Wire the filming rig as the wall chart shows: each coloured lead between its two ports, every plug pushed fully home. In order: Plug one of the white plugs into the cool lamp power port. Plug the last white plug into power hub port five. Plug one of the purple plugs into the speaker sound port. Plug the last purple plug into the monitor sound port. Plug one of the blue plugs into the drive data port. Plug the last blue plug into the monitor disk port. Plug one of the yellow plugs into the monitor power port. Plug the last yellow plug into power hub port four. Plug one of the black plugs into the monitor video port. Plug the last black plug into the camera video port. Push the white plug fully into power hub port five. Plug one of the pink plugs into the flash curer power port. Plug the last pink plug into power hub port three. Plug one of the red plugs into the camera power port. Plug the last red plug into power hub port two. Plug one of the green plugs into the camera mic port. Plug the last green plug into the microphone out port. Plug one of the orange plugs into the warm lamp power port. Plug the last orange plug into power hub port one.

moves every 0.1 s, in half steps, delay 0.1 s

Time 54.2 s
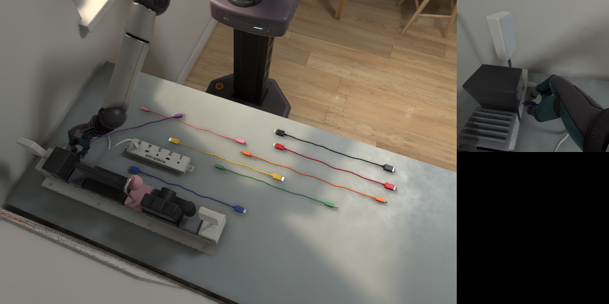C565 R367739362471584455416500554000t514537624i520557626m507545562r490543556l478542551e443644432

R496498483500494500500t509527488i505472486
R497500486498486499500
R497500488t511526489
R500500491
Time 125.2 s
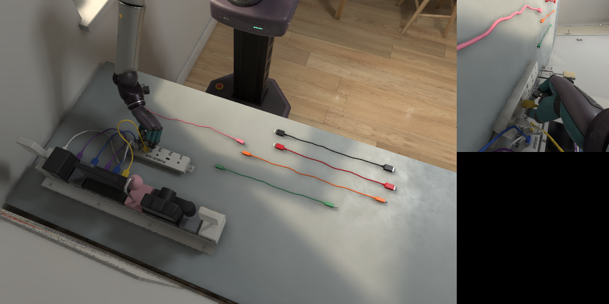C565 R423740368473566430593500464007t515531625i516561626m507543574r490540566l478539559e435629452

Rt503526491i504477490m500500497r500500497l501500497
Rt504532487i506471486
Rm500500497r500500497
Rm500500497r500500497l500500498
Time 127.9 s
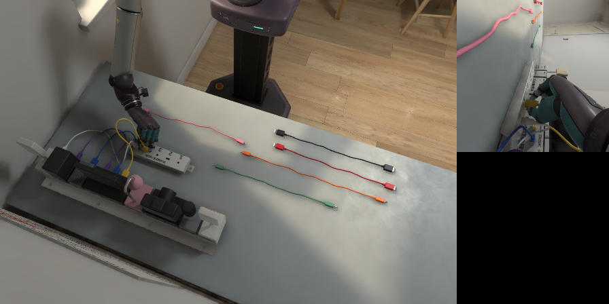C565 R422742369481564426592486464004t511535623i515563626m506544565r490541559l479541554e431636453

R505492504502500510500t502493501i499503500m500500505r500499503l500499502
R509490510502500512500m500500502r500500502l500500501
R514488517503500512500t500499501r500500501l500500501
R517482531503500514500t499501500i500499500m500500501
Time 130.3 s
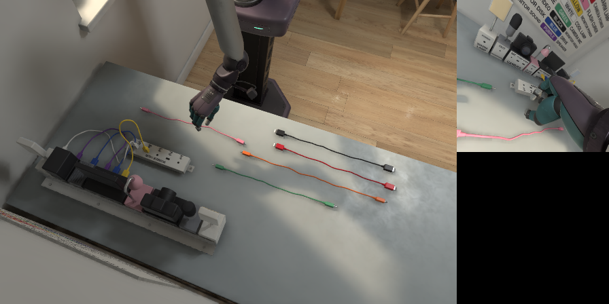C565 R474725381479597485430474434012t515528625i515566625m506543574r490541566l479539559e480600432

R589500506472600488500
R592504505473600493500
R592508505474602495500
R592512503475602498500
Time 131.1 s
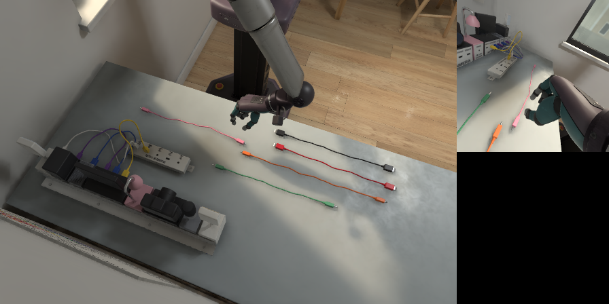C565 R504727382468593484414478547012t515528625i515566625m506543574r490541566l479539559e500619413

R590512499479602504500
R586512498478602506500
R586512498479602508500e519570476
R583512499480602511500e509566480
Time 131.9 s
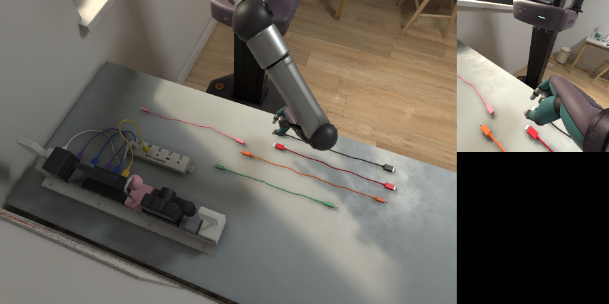C565 R534731382454588510513495599012t515528625i515566625m506543574r490541566l479539559e508640404

R520544500494530504500e489550491
R506536501e490540493
R499522502e493528495
hold
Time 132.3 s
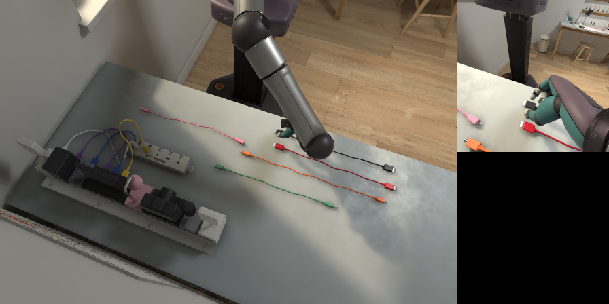C565 R539738382455587518536499593012t515528625i515566625m506543574r490541566l479539559e508648403

hold
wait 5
R497498503
hold
hold
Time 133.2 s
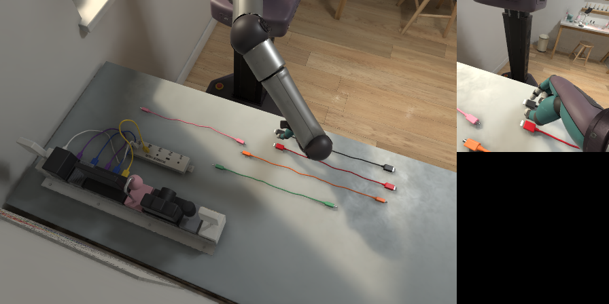C565 R539739382455587518536500593012t515528625i515566625m506543574r490541566l479539559e507649403

hold
R501506507t500496500i500503500
R505514513i500504500
R508528521
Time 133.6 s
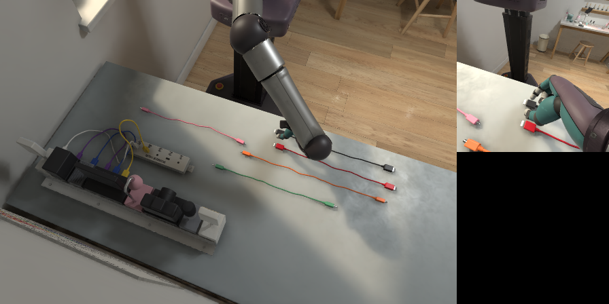C565 R539740383455587518536500593014t515526625i515567625m506543574r490541566l479539559e507649403

R509538525
R508540523
R505536518
R502526510
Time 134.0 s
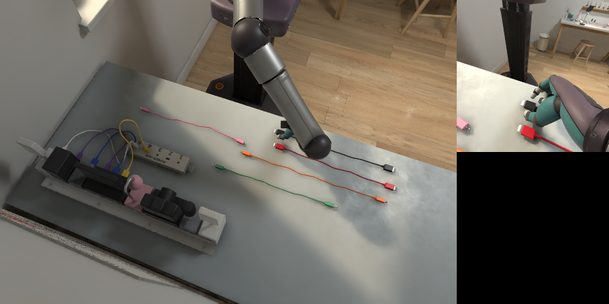C565 R540746386455587518536500593018t515524625i515570625m506543574r490541566l479539559e507652403

R500518504
hold
hold
hold
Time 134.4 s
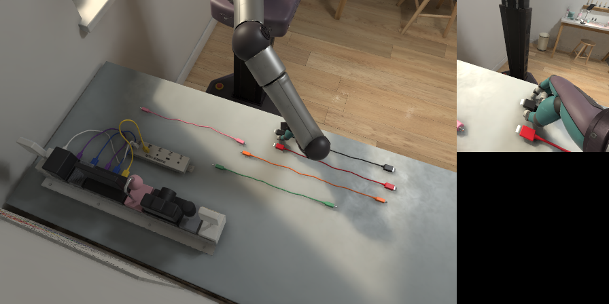C565 R541749387455587518536500593017t515524624i515570625m506543574r490541566l479539559e508654402

Rt500506500i500495500
hold
Ri500495500
Rt499506500i500494500
hold
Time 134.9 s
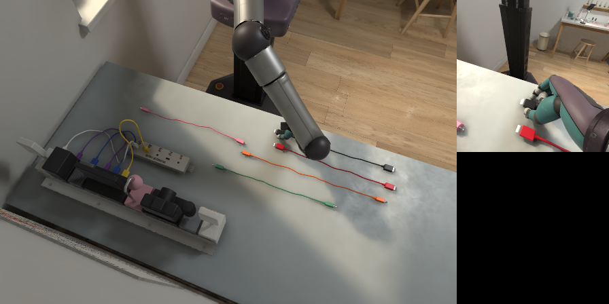C565 R541749387455587518536500593010t516529625i515566626m506543574r490541566l479539559e508654402

Rt499505500i500494500
Rt499505498i500494498
Rt500516494i502484494m500500498r500500498l500500498
Rt502525490i505475489m500500497r500500497
R498500504t502529488i505473488m500500497l501500497
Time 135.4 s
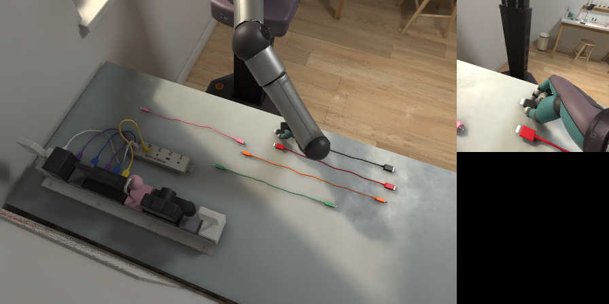C565 R541749387455587518536500593006t516531624i515561625m506543574r490541565l479539559e508654402

Rm500500497r500500497
Rm500500497r500500497l501501498
Rm500500497l501501498
Rt502527489m500500497r500500497l500500498
Rt502524491i504477490m500500497l500500498
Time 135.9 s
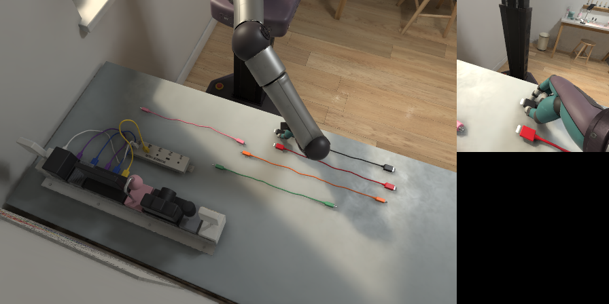C565 R541749387455587518536500593005t516532624i516561625m506544569r490541561l479540555e508654402

Rt501516495i502484495m500500497r500501497l500500498
Rt501512497i497488496m500500497l500501498
Rt504515495i492485494m500500497r499501498l500501498
Rt504518494i499481492m500501498r499501498
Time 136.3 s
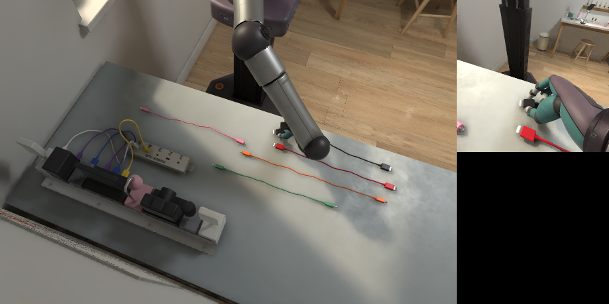C565 R541749387455587518536500593005t515533624i519562626m506544565r491541558l479540553e508654402

Rt504521493i502479492m500501498l500501499
Rt503518494i503482494r500501499
Rt502521492i503480492r500501499
Rt502524491i504477491
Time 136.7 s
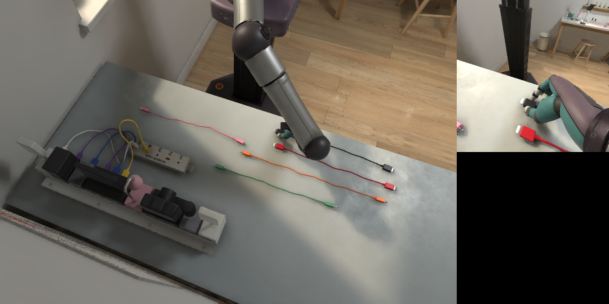C565 R541749387455587518536500593006t517532624i515561625m506545563r490542556l478542551e508654402

Rt502526489i505474489
R499494502t502527489i505473488
R499482502
R491466505500498500500t501524490i504475489
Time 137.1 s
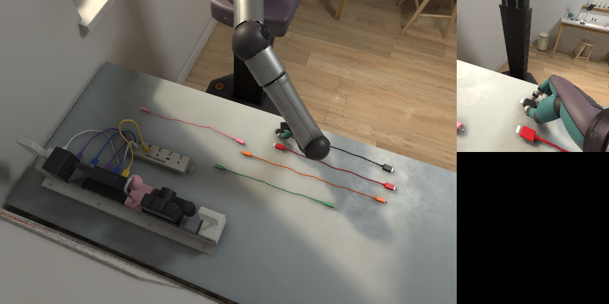C565 R541749387455587518536500593005t518533624i516561625m506545562r490543556l478542551e508654402

R481446509500494500500t500516495i502483494r500501500
R457438519500486500500t500512496i498487495
R426438531500476500500t504511497i496486495
R395444542500468500500i500487496
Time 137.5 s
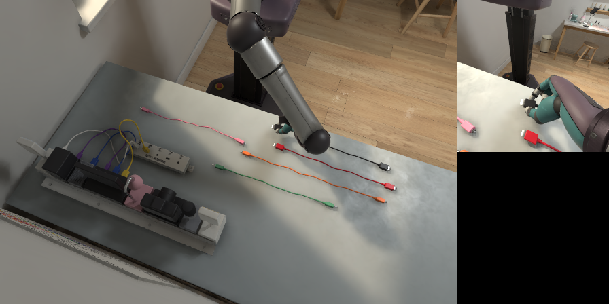C565 R536740388454587515532500595006t515532624i515562625m506545562r490543556l478542551e505647403

R376450549500462500500t503514496i502486496
R369452552500458500500t502518494i503484494
R368454554500458500500t501520493i503481493
R366452553500458500500t501522492i504478491
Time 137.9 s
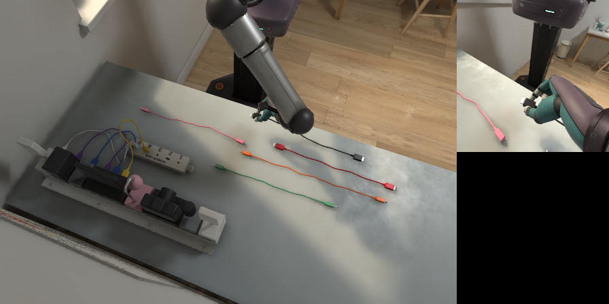C565 R516732395452588504510501600006t518532624i515562625m506545562r490543556l478542551e493633408

R366454553502458501500t501525490i504476490
R366454553502458501500t501527489i505473488
R366454553502458501500
R367454549500458500500t502527489
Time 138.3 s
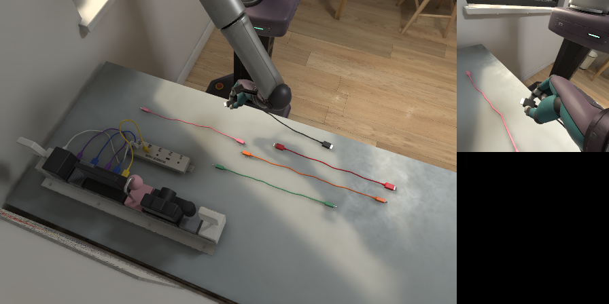C565 R494724404453588493485500599005t517533624i517561626m506545562r490543556l478542551e481618417

R368456543502458501500
R374466520502458501500
R383480482502458501500
R394494443500458500500
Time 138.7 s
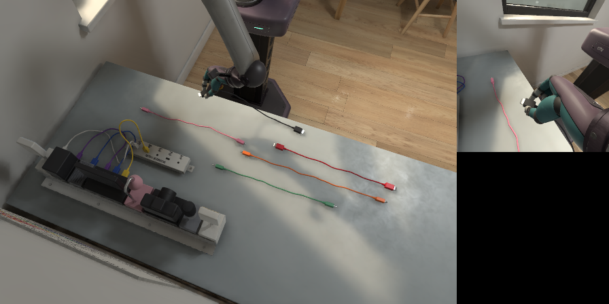C565 R472718409456588481461500592005t517533624i516561625m506545562r490543556l478542551e473605431

R400504413500458500500
R403510397500458500500
R405512392500458500500
R404512389500458500500
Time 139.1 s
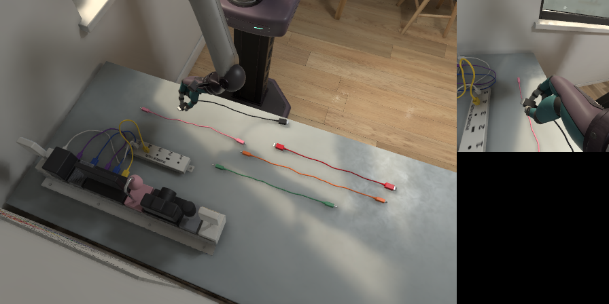C565 R455719394462588472440500580005t517533624i516561625m506545562r490543556l478542551e468605435

R404512389500458500500
R404514389500456500500
R404514389497456501500
R404514389497458501500
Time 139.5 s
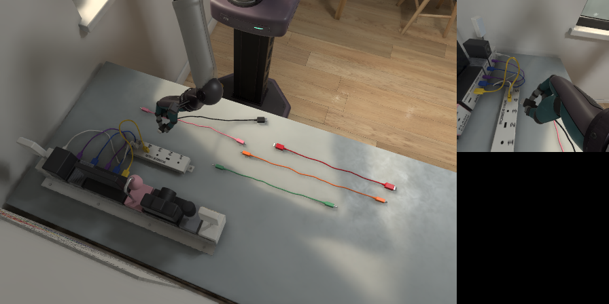C565 R439721375471589464422500563005t517533624i516561625m506545562r490543556l478542551e463610434

R404514389497458501500
R412520397498462499500
R428530410498470499500
R448544429498480499500
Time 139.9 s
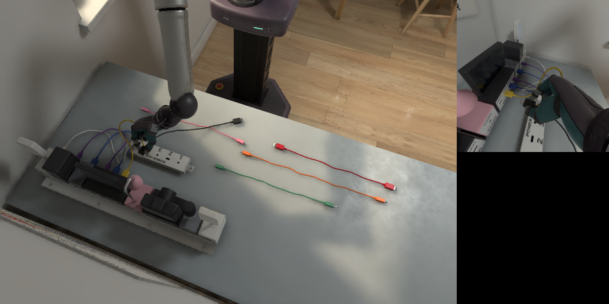C565 R424724356480589458410500543005t517533624i516561625m506545562r490543556l478542551e458617432

R467556446
R482558462
R490554472497498501500
R493544480t502524490i504475489
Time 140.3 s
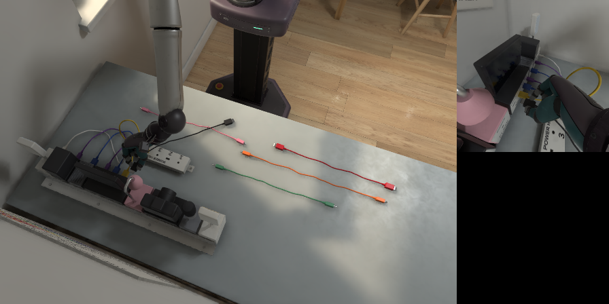C565 R418733347483589457407500537005t517533624i516561625m506545562r490543556l478542551e455628428

R496532485t501516495i502483494
R497520492t501512497i502487496
R499510497
hold
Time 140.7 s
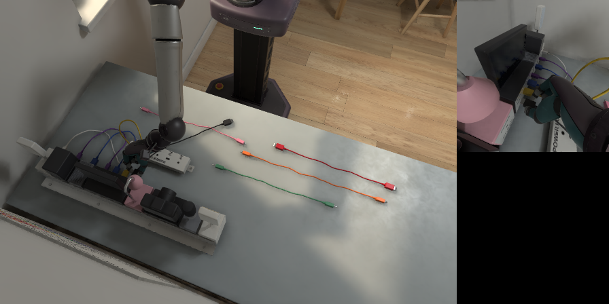C565 R417739345483588456407500536006t517532625i515561625m506545562r490543556l478542551e455634424

Rt500513496
hold
hold
hold
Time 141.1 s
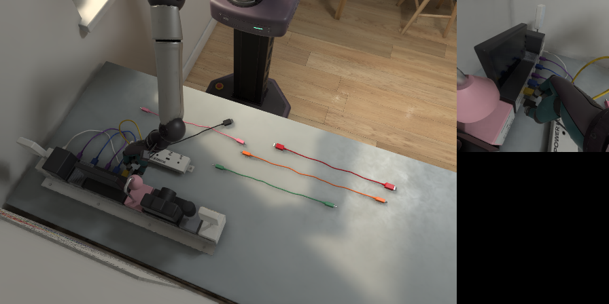C565 R417739345483588456407500536006t517532625i515562625m506545562r490543556l478542551e455635424

R501500498500494504500
R499500497501490507500
R500500496499488506500
R498498495500492504500
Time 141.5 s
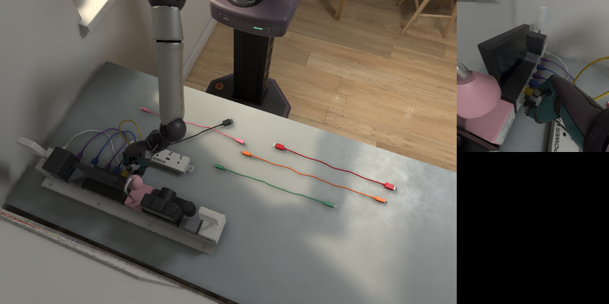C565 R417739344482588456406498533006t517532625i515562625m506545562r490543556l478542551e455635424

R499498493
R498498495
hold
hold
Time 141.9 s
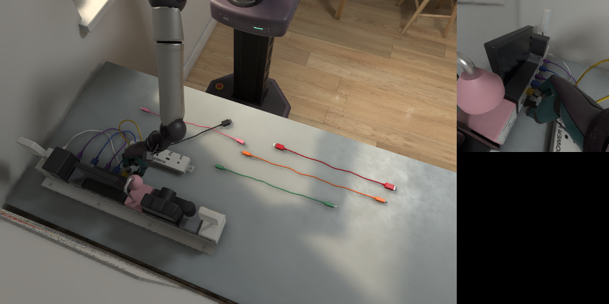C565 R416739343482588456405496531006t516532625i515562626m506545562r490543556l478542551e456635423

Rt501516495i503484495
R500500500t501518493i503482493
Rt502521492i504479491
Rt502523491i504476490
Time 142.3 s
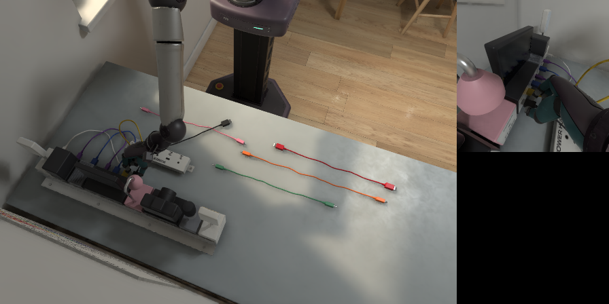C565 R416739343482588456405496531006t516532624i515562625m506545562r490543556l478542551e456635423

R500498500t503526490i505474489
Rt503527489i505473488
R501498498498506499500t502520493i504479492
R503498497498514499500t502523491i504477490
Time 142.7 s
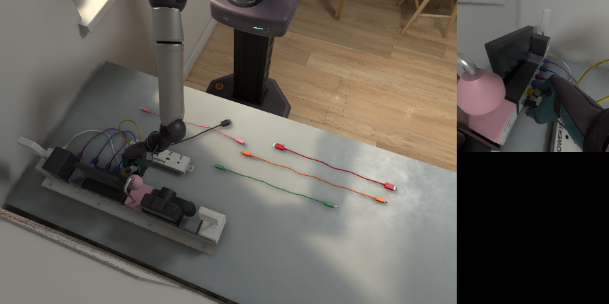C565 R416739343482588456405496531005t516533624i515561625m506545562r490543556l478542551e456635423

R506500492497526501500t503526490i505474489
R507498488499534502500t503527489i505473488
R506498485499534502500t504527489
R507498483500530500500
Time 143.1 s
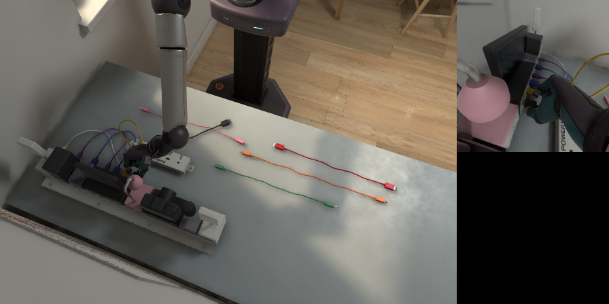C565 R417739342476588458411496545005t515533624i516562625m506545562r490543556l478542551e458638421

R503500484498522499500
R501500483
R496500483498500499500
R495498482500490500500t507525490
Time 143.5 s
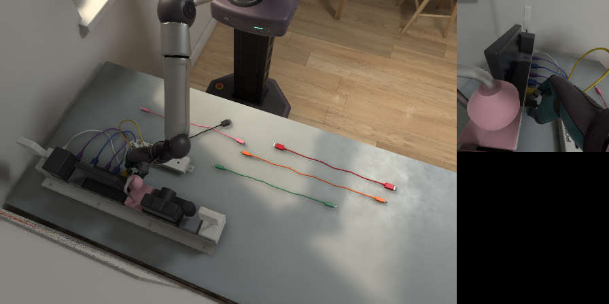C565 R417739341471588462417496555004t513534623i516563626m506545562r490543556l478542551e461643418

R496498485500486500500
hold
R500500489497494501500t509523491
hold
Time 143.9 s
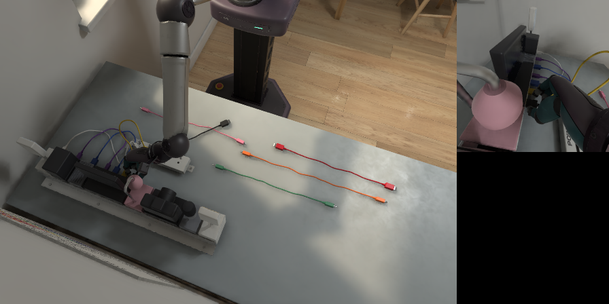C565 R416739340473588461414496551004t512535623i516564626m506545562r490543556l478542551e460643418

hold
hold
R500498491498496499500t508517494i503477492
Rt503506498i501492498
R498500495499494497500t500499500i500501500
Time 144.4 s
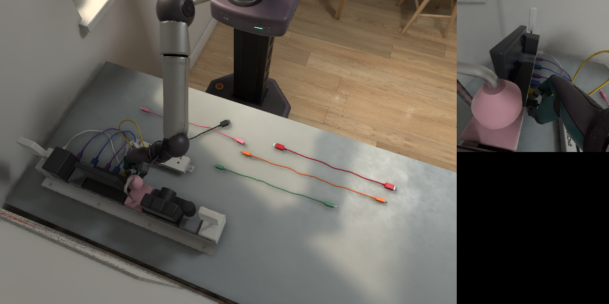C565 R416739340473588460414496550004t512535623i515564626m506545562r490543556l478542551e460643418

R498500499499492497500t500497500i501503500
R498500506501492498500t500495500i501502499
R498496510501490498500
R497488512501490498500i500502500
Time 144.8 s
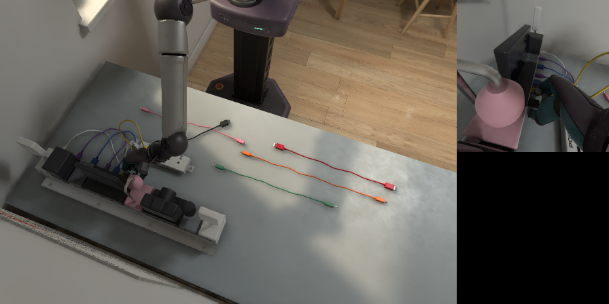C565 R416739339476588459411497546009t512532623i516567626m506545562r490543556l478542551e459642419

R497478512500486496500
R500462515500486496500
R504446521499484497500
R521432531501476507500t501498501i499499500m500499503r500498502l500499502
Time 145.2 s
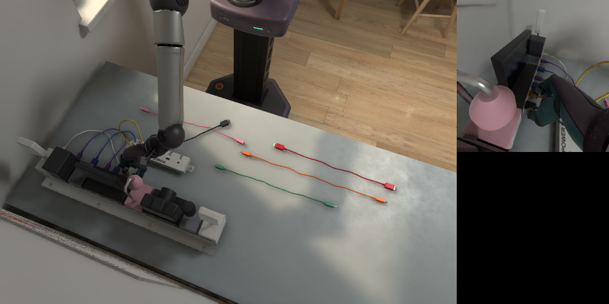C565 R416735341481588458408499540011t512531623i516569626m506545562r490543556l478542551e457637422

R537428544503466519500t502497501m500499506r500499504l501498503e507408540
R560434558504448532500t503497501i500498500m500500507r500498507l501497504e522402540
R572444570503432543500i500499500m500500503l500499505e529406539
R584452578501418548500m500498504r500500504e526416542
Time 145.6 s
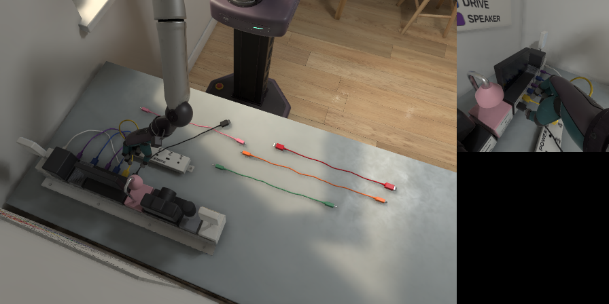C565 R422724348480587454403487518013t514528624i515568626m506544569r490541561l479539555e457622429

R589456582495412548500m500499504r500500502l500500503e510432548
R592458584489408541500r500500502e490446559
R593458582487408531500e472460569
R591462581485406520500m500501502l501500501
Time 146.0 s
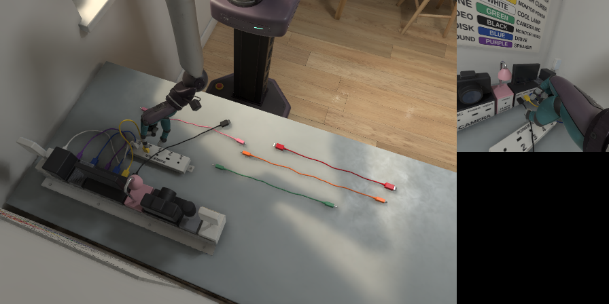C565 R437716361483580442413460471013t515527624i515567626m507543572r490541565l478539558e460609437

R590470580486406512500r500499501
R586492579492406503500
R585516576500406496500
R582536572508406491500
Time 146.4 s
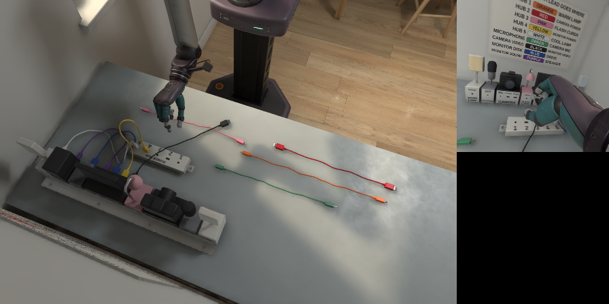C565 R453712374511576436443452434013t515527624i515567626m507543574r490540566l479539559e453604450

R580550572519406486500e456522542
R579556569527406488500e477518514
R578558566539408491500e502510479
R577558564547410496500e528506445
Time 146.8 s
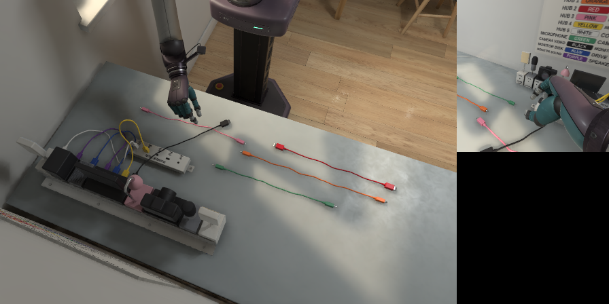C565 R469720386546579460484463408013t515527624i515567626m507543574r490540566l479539559e446607458

R577556559554412501500
R571560552550422506500
R557564540540438509500
R539562526527458507500
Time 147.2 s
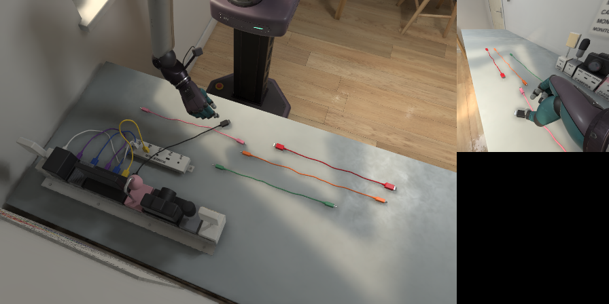C565 R482730398554584509530491405013t515527624i515567626m507543574r490540566l479539559e452607447

R520554513515476505500
R508538506
hold
hold
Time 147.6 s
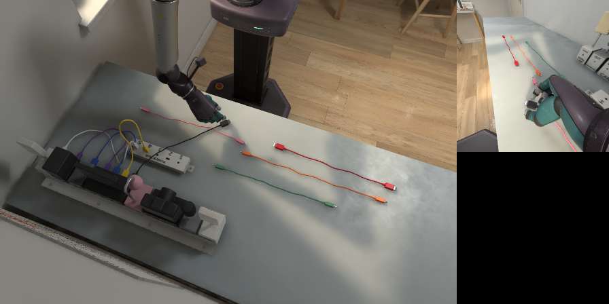C565 R486739401549584524544500410013t515527624i515567626m507543574r490540566l479539559e456613437

hold
R500500500
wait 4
R502500501
hold
hold
hold
R503506497t500497501i500502500
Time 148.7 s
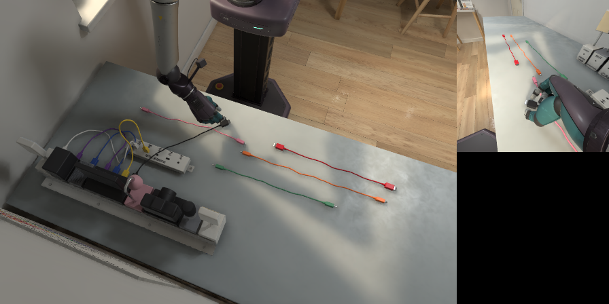C565 R486739401549584524544500410013t515527624i515567626m507543574r490540566l479539559e455614436

R506516492
R509528484t500497500
R511538481
R512540483e488540482
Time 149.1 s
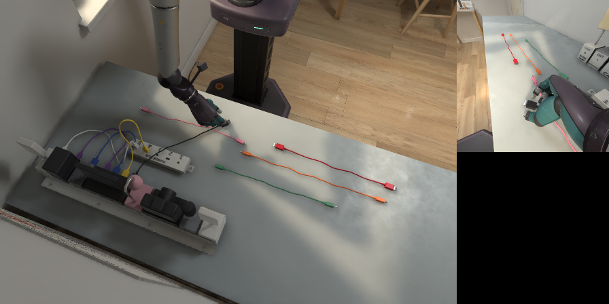C565 R487742399549584524544500410017t515524625i515569626m507544574r490540566l479539559e455616435

R509536489e486536487
R504526495
R501516498
hold
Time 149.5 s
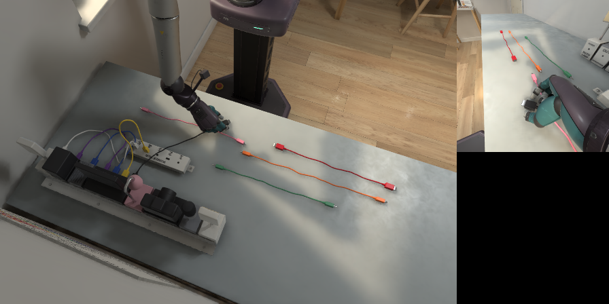C565 R488748397549584524544500410018t515524624i515569626m507544574r490540566l479539559e453622432

hold
R501502503
Ri499501499
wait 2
Rt500505500i500497500
Rt499504500
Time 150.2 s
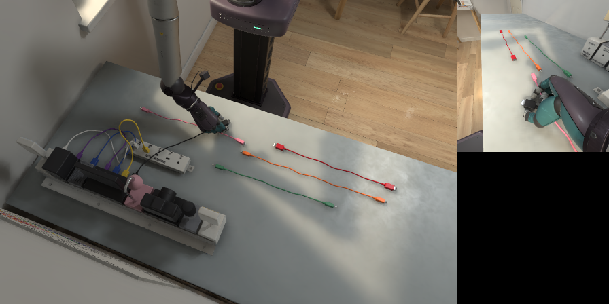C565 R488749396549584524544500410018t516524624i515570625m507544574r490540566l479539559e453623432

hold
Rt499504500i500496500
Rt499504500
R501502503t499504500i500496500
Rt499505500i500496500
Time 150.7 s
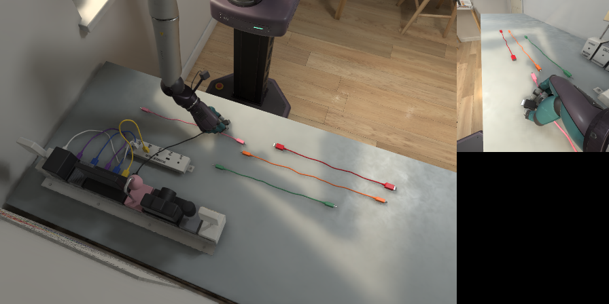C565 R488749396549584524544500410012t516528624i515566625m507544574r490540566l479539559e453623432

Rt499505500i500496500
Rt499505500i501495500
Rt499501500i500499500
Rt499511497i501489497m500500499r500500499l500500499
